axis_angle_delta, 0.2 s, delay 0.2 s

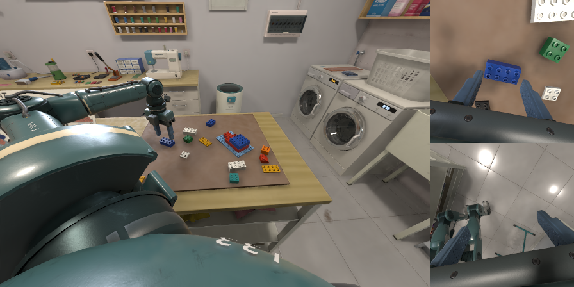R 301 -413 229, 0 0 -100, 0 -100 0, 110. L 290 577 62, -1 -1 -100, 34 -94 0, 62. Base. Head 45 41. Camera 89 60 455, 53 53 -66, 71 -71 0

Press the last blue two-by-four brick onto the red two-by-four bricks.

right position: 0.0 0.0 0.0
left position: 0.0 0.0 -1.7; rotation: 0.01 0.02 -1.00 0.5
base: 0.0 0.0 0.0
